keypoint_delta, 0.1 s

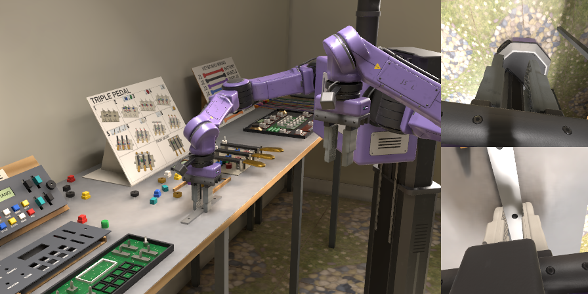R -51 584 1342, 0 100 0, 90 0 -44, 21. L 235 332 1003, 0 100 0, -76 0 65, 27. Base. Camera 597, 0 30 96, 100 0 0

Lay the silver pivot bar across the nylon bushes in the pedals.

R500494500519500492481500510 B500500500
